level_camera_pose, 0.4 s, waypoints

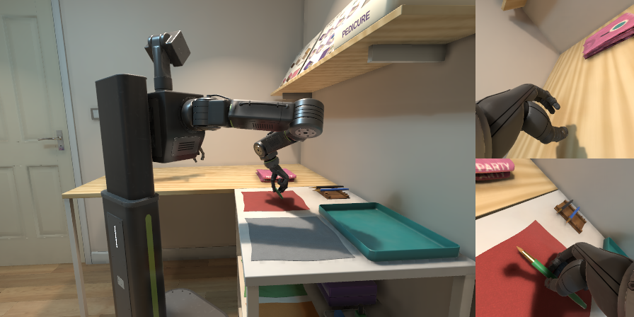R 164 290 952, -21 98 -1, 97 21 8, 6, tips 13 29 104, 20 48 105, 6 48 105, -9 35 48, -18 34 43. L -242 217 1385, 16 98 13, -73 21 -65, 32, tips 13 -17 105, 20 -62 105, 5 -62 105, -8 -34 55, -18 -33 50. Base. Camera 328, 0 15 99, 100 2 0
R541573488479598499597521508006t500500500i500500500m500500500r500500500l500500500 L439554596516598513427521435032t500500500i500500500m500500500r500500500l500500500 B500500500

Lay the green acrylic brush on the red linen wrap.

R538579487478598500598522501000t502514495i499494498m499494497 Li500501500m500501500
